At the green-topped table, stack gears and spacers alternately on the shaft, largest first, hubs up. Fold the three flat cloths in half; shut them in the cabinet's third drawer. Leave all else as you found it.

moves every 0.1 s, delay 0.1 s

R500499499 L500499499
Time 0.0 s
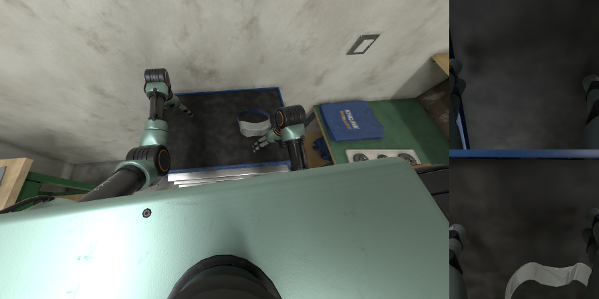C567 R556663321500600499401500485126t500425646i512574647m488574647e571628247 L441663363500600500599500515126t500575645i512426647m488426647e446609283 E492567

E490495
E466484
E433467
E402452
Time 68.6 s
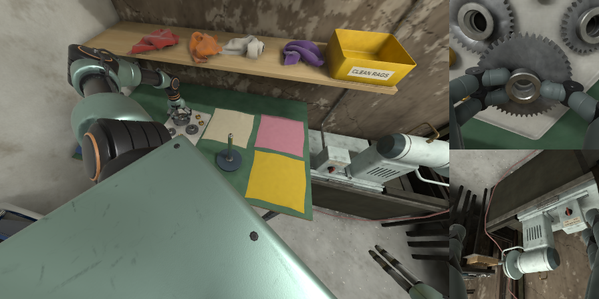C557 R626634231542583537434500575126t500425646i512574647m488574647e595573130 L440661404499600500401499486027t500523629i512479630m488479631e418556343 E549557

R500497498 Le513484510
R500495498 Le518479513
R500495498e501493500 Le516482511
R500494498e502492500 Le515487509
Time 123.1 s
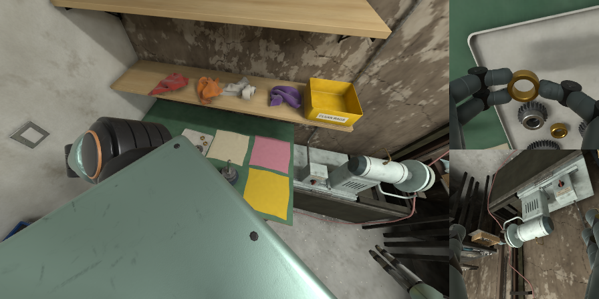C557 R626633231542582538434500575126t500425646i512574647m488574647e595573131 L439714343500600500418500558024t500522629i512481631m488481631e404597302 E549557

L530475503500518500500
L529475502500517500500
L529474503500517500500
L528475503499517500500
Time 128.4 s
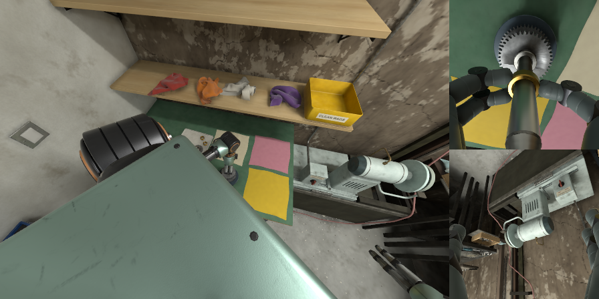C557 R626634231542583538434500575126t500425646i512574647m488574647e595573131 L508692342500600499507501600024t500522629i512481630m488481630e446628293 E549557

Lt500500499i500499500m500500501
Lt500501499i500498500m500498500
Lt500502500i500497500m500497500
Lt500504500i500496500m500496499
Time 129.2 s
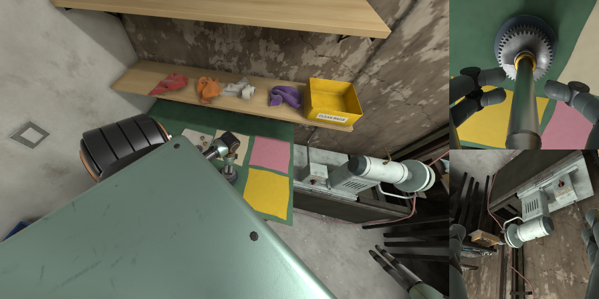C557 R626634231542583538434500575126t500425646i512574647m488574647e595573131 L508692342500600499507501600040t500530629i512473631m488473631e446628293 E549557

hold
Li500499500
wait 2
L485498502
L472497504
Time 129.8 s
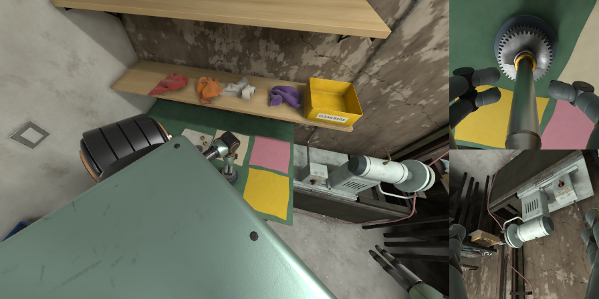C557 R626634231542583538434500575126t500425646i512574647m488574647e595573131 L508692342500600499507501600046t500533629i512469631m488469631e446628293 E549557

L466497505501500500500
L467498506501499500500
L470502516500496500500
L473505526500493500500
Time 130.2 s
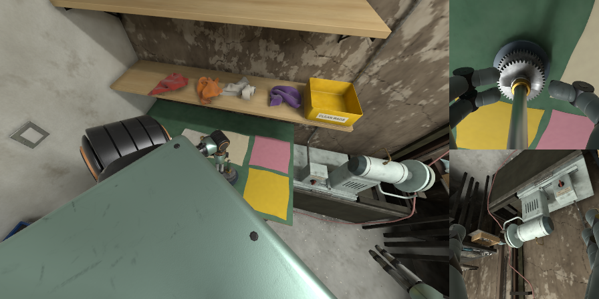C557 R626634231542582538434500575126t500425646i512574647m488574647e595572131 L495691345500600500507500600046t500533629i512469631m488469631e431622298 E549557

L474507531500492500500
L475508531500492500500
L474507532500492500500
L473507531500492500500
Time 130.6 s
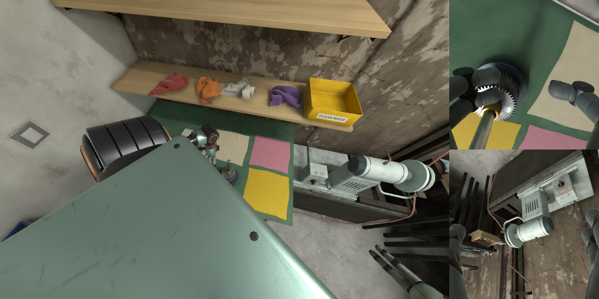C557 R626634231542583538434500575126t500425646i512574647m488574647e595573131 L483694357500600500495500600046t500533629i512469631m488469631e424614308 E549557

L473507530500492500500
L473507531501491500500
L475507531501491500500
L474507530500492500500
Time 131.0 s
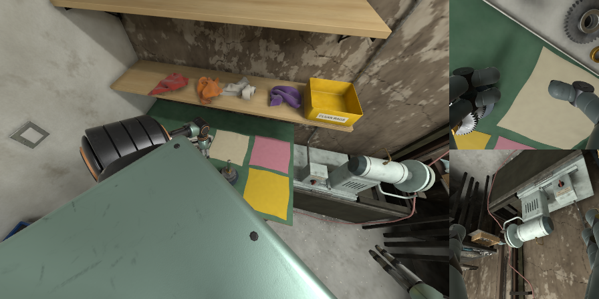C557 R626634231542583538434500575126t500425646i512574647m488574647e595573131 L472697371500600499482501598046t500533629i512469631m488469631e424609316 E549557

L474507530500492500500
L474507530501492500500
L474507531501492500500
L475506529501492500500
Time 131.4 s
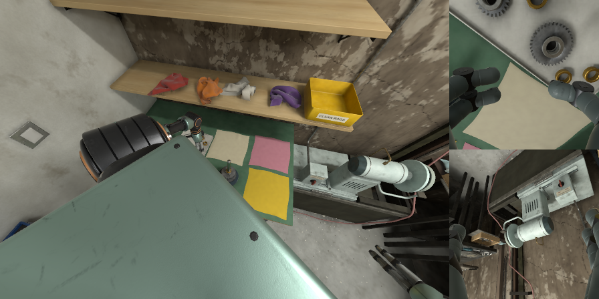C557 R626634231542583538434500575126t500425646i512574647m488574647e595573131 L461701385500600499470501595046t500533629i512469631m488469631e427607322 E549557

L485503517
L495500505
hold
hold
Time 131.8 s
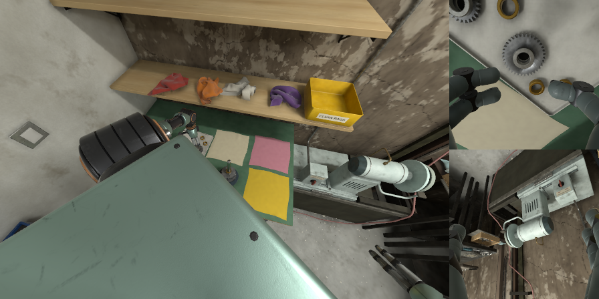C557 R626634231542583538434500575126t500425646i512574647m488574647e595572130 L454703393500600499463501593046t500533629i512469631m488469631e432607326 E549557

hold
hold
L501499499
hold
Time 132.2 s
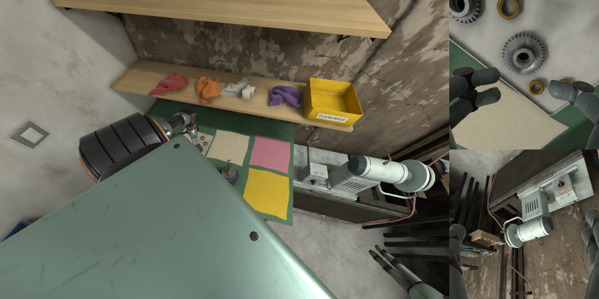C557 R626634231542583538434500575126t500425646i512574647m488574647e595572131 L454703393500600500463500593046t500533629i512469631m488469631e432607326 E549557

hold
L500499498500499500500
hold
L499499499
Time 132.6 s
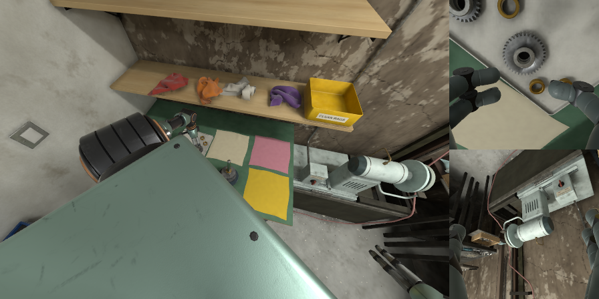C557 R626634231542583538434500575126t500425646i512574647m488574647e595572131 L454703393500600500463500593046t500533629i512469631m488469631e432607326 E549557

R499502499e500502500 L499502500
R499508499e500509500 L499508500e501509501
R500516499e499518500 L500516499e501517500
R500522499e494532499 L500521499e503521500
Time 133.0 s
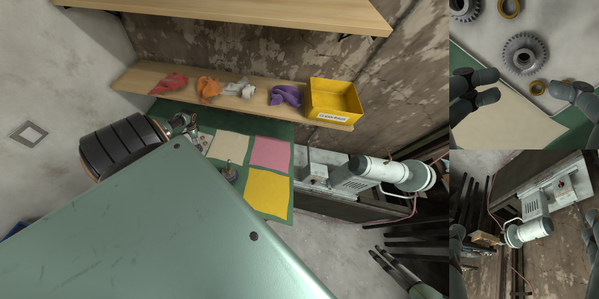C557 R626634231542583538434500575126t500425646i512574647m488574647e595573131 L454703393500600500463500593046t500533629i512469631m488469631e433607326 E549557

R499524499e489541499 L500524499e505523500
R499521499e492533500 L499521499e503521500
R499517499e501518500 L499517499e500519500
R500511499e514494501 L499511499e495515500
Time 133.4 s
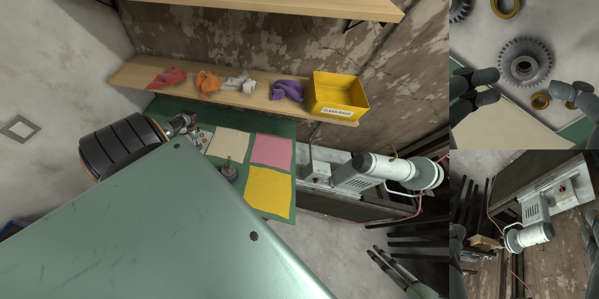C557 R626635231542583538434500575126t500425646i512574647m488574647e591579130 L454705393500600500463500593046t500533629i512469631m488469631e434608326 E549557

Re512489501
hold
L500498500
hold
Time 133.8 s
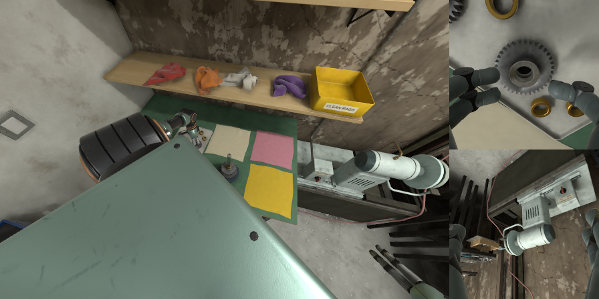C557 R626633231542582538434500575126t500425646i512574647m488574647e595572131 L454703393500600500463500593046t500533629i512469631m488469631e432607326 E549557

hold
L499503499
L499508499
R499499499 L500509500
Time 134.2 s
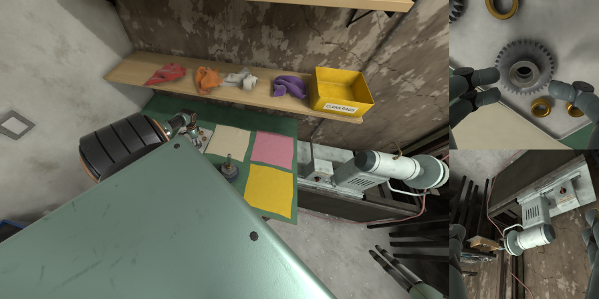C557 R626634231542583538434500575126t500425646i512574647m488574647e595573131 L454703393500600500463500593046t500533629i512469631m488469631e433608326 E549557

L500509499500501500500
L499508499
L499507499
L500507499
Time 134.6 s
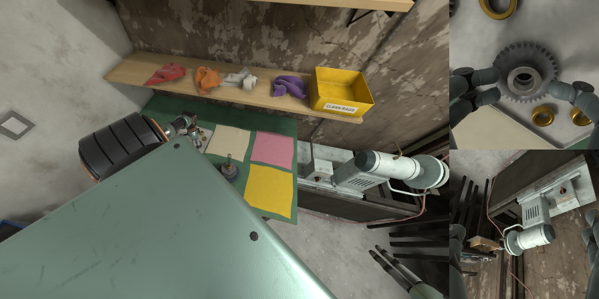C557 R626634231542583538434500575126t500425646i512574647m488574647e595572131 L454708393500600500463500593046t500533629i512469631m488469631e436609326 E549557

L500507499
hold
hold
hold
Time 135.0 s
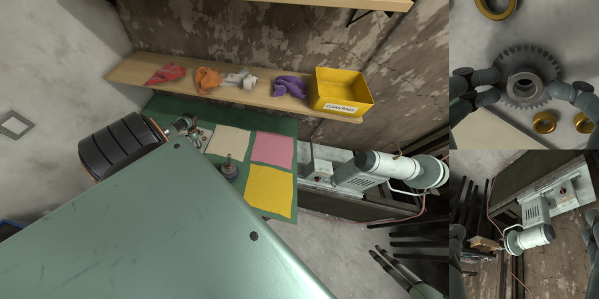C557 R626634231542583538434500575126t500425646i512574647m488574647e595572131 L454710393500600500463500593046t500533629i512469630m488469630e439610327 E549557

Lt500497500i500504500m500504500
Lt500496500i500505500m500505500
Lt500494500
Lt500495500i500505500m500505500
Lt500496500i500505500m500504500
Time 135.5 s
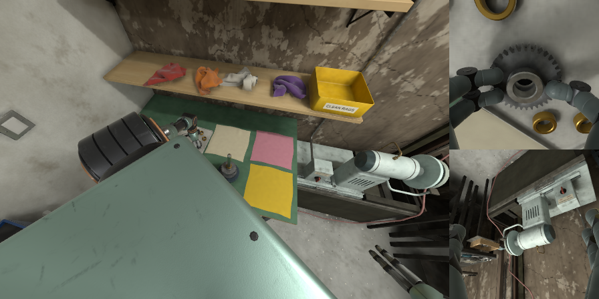C557 R626634231542583538434500575126t500425646i512574647m488574647e595572131 L454710393500600500463500593039t500529629i512473630m488473630e439610327 E549557

Lm500504500
Lt500500501i500504501m500504501
Lt500503501i500504501m500504501
Li500500501m500504500
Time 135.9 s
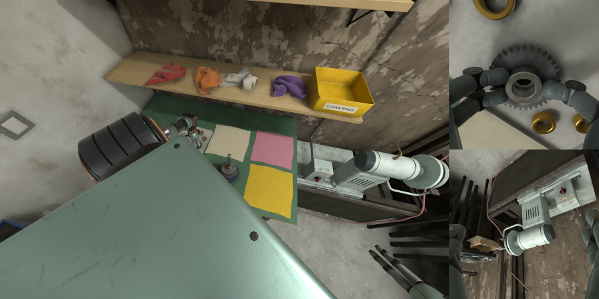C557 R626634231542583538434500575126t500425646i512574647m488574647e595572131 L454710393500600500463500593031t500526629i512478630m488477630e439610327 E549557

L499501499t500502500i500499500m500505500
Lt500498500i500501500m500501500
Lt500493498i500505498m500504498
Lt500487495i500509496m500508496
Lt500485494i500512495m500511495
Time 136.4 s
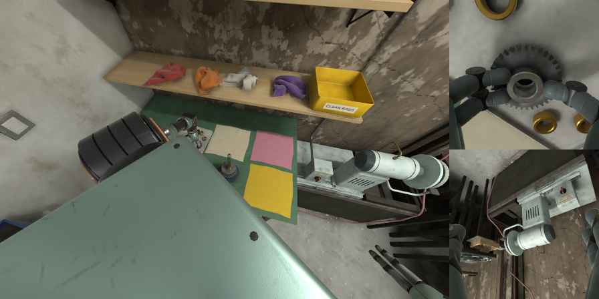C557 R626634231542583538434500575126t500425646i512574647m488574647e595572131 L454710393500600500463500593029t500526629i512480630m488480630e439611327 E549557

Lm500512495
Lt500486494i500512495m500513495
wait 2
L499499500
L499497500
L499495500
L499493500
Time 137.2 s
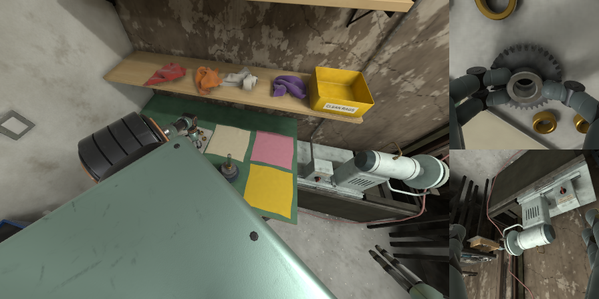C557 R626634231542583538434500575126t500425646i512574647m488574647e595572131 L454710393500600499463501593027t500525629i512480631m488480631e439610327 E549557

L499491499
L499489499
hold
L500495499
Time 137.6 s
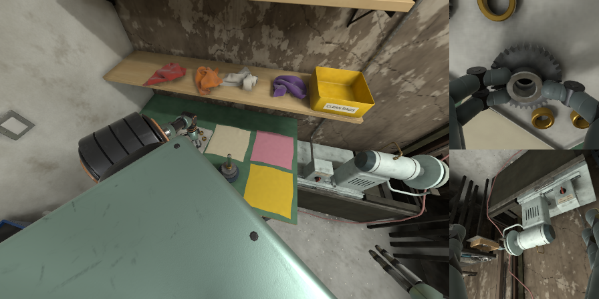C557 R626633231542583538434500575126t500425646i512574647m488574647e595572130 L454707393500600500463500593027t500525629i512480631m488480631e436609326 E549557

hold
hold
L500497499
R500494498e500495500 L500492499e500494500
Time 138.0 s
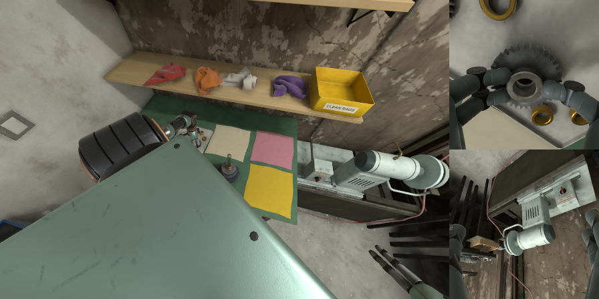C557 R626633231542583538434500575126t500425646i512574647m488574647e595572130 L454707393500600500463500593027t500525629i512480631m488480631e436609326 E549557

R500486498e500487500 L499484499e500486500
R499479498e504474501 L499477499e499480500
R499476497e511457503 L500474499e496478500
R500474498e512455504 L500473499e496478500
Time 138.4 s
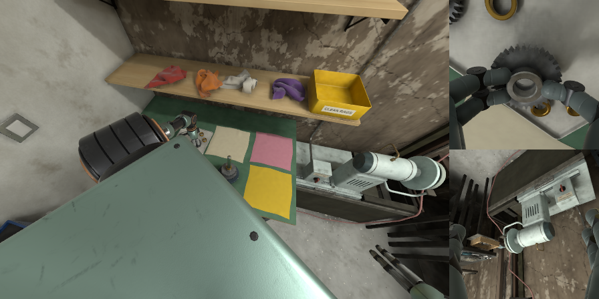C557 R626633231542582538434500575126t500425646i512574647m488574647e596571131 L454706393500600500463500593027t500525629i512480631m488480631e435609326 E549557

R500477498e504471502 L500476499e499479500
R500483498e487504496 L500482499e505481500
Re484517495 L500490499e507489501
hold
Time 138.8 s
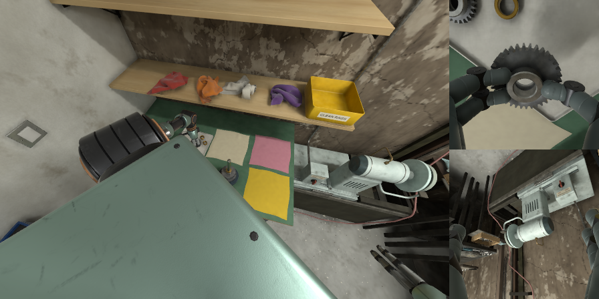C557 R626633231542583537434500575126t500425646i512574647m488574647e597569131 L454706393500600500463500593027t500525629i512480631m488480631e435609326 E549557

R499499498
hold
hold
L505494492500501500500
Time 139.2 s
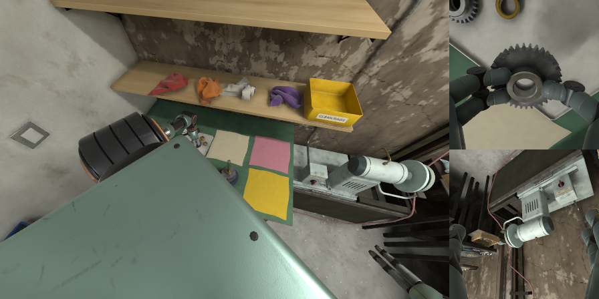C557 R626634231542583538434500575126t500425646i512574647m488574647e595572131 L454707393500600500463500593027t500525629i512480631m488480631e436609326 E549557

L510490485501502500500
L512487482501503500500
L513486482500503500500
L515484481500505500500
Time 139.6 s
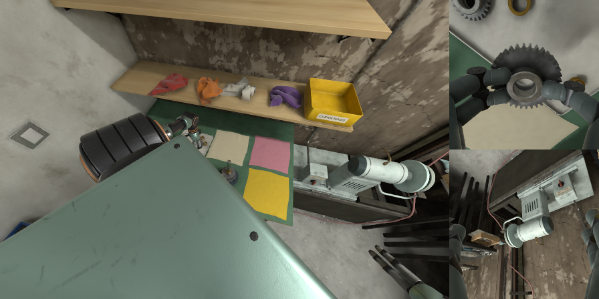C557 R626634231542583538434500575126t500425646i512574647m488574647e595572130 L458704388500600500466500594027t500524629i512480631m488481631e430608323 E549557

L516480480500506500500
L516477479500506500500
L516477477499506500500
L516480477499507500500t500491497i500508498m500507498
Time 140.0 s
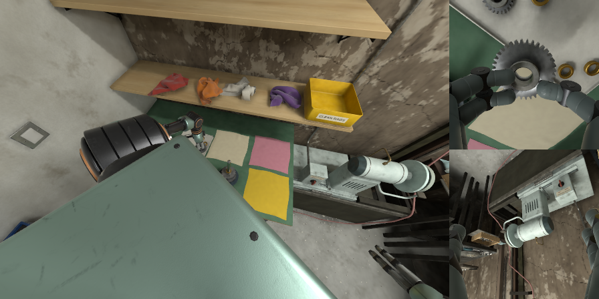C557 R626634231542583538434500575126t500425646i512574647m488574647e595572130 L465696380500600501474499596011t500516626i512487627m488488627e423605320 E549557

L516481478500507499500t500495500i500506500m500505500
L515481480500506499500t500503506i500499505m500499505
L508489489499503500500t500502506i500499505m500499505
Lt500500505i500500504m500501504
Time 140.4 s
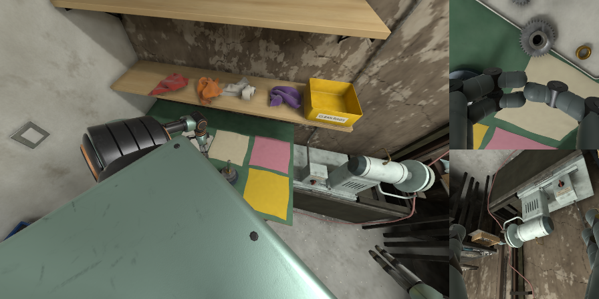C557 R626634231542583538434500575126t500425646i512574647m488574647e595572131 L472688371500600501483499599000t500509625i512494627m488494627e417601320 E549557

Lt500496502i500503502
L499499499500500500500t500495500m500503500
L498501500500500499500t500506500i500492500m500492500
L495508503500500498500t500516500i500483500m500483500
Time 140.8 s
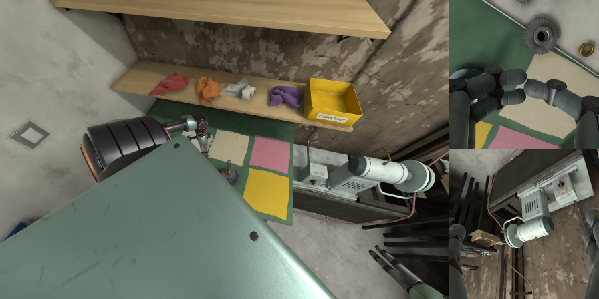C557 R626634231542583538434500575126t500425646i512574647m488574647e595572131 L473687370500600500484500599000t500508629i512495631m488495631e417601320 E549557

L492514505499500496500t500523501i500475500m500477500
L491516506498500495500t500518500i500481500m500480500
L490517506499500495500
L491517506499500495500m500494500
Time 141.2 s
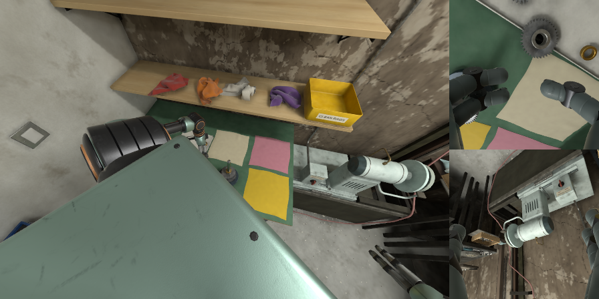C557 R626634231542583538434500575126t500425646i512574647m488574647e595572131 L470692372505600498484502599036t500528630i512474631m488475631e418602320 E549557

L491517506499500495500
L491517506499500495500
L491516505499500496500
L490517506499500496500
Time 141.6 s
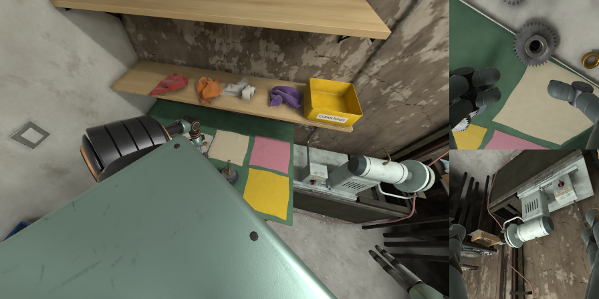C557 R626634231542583538434500575126t500425646i512574647m488574647e595572131 L467700375512599496484505599045t500532629i512469631m488469631e421605319 E549557

L491516507499500495500
L491517506498500495500
L492516505499500496500
L497515502
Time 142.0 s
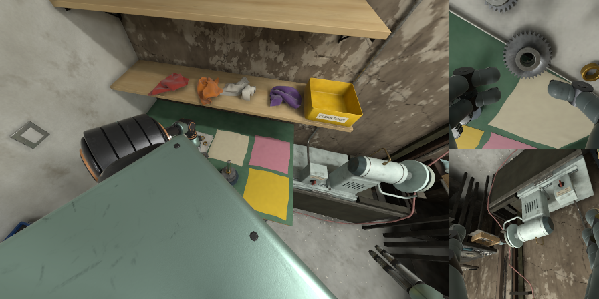C557 R626634231542583538434500575126t500425646i512574647m488574647e595572131 L463708378519598494485509598045t500532629i512469631m488469631e426608320 E549557

L501515499
L503515497
L503512498500500500500
L501506499
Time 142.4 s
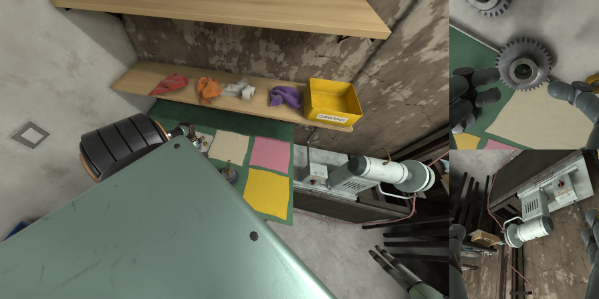C557 R626634231542583538434500575126t500425646i512574647m488574647e595572131 L463716378521598493485510598045t500532629i512469631m488469631e433612320 E549557

hold
hold
hold
hold
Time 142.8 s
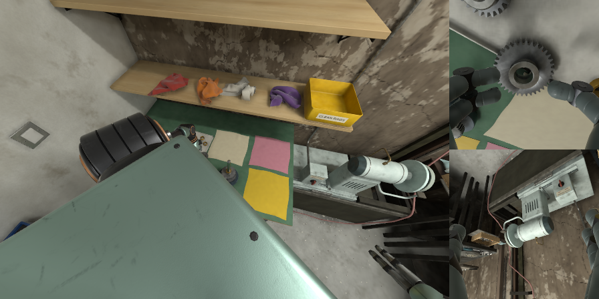C557 R626634231542583538434500575126t500425646i512574647m488574647e595572131 L463717378521598493485510598045t500532629i512469631m488469631e435613320 E549557

L501503499
L502507499
L502509499
L501508499
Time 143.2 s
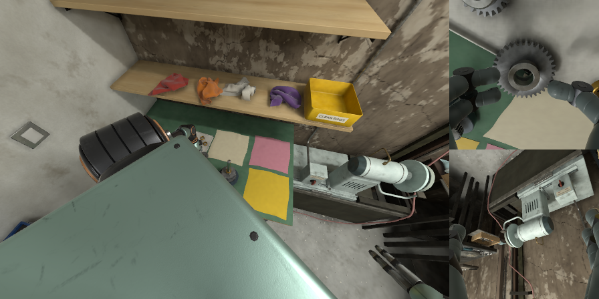C557 R626634231542583538434500575126t500425646i512574647m488574647e595572131 L464719378521597493485510598045t500532629i512469631m488469631e437614320 E549557

L501507498
L501506498
L501505499
L500505499
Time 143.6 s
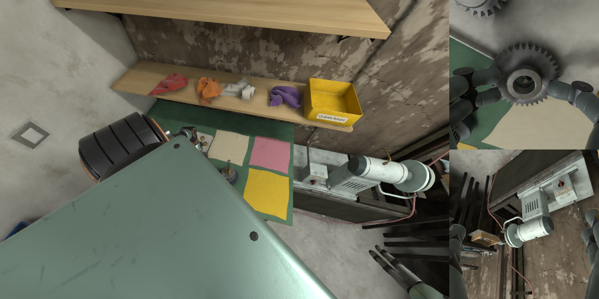C557 R626634231542583538434500575126t500425646i512574647m488574647e595572131 L465723378521597493485510598045t500532629i512469631m488469631e441615321 E549557

L500503499
hold
hold
hold
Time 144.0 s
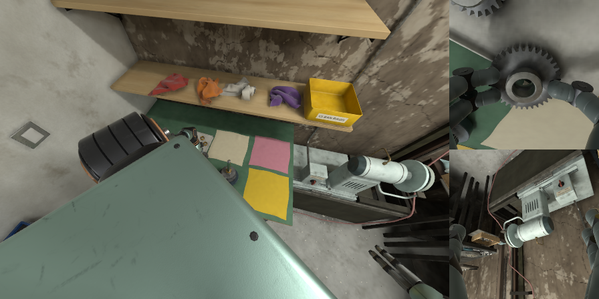C557 R626634231542583538434500575126t500425646i512574647m488574647e595572131 L465724378521598493485510598045t500532629i512469630m488469630e443616322 E549557

Lt500493500i500505500m500505500
hold
hold
Li500504500m500505500
L500501499i500504501m500505501
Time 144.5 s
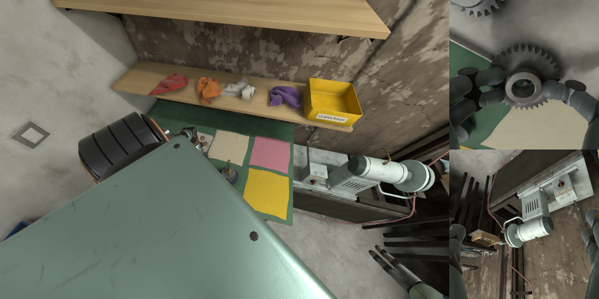C557 R626634231542583538434500575126t500425646i512574647m488574647e595572131 L465724378521598493485510598035t500526629i512474630m488473630e443616322 E549557

Lt500498501i500504501
Li500504501m500504501
Lt500502500i500504500m500505500
Lt500501500i500500501m500501500
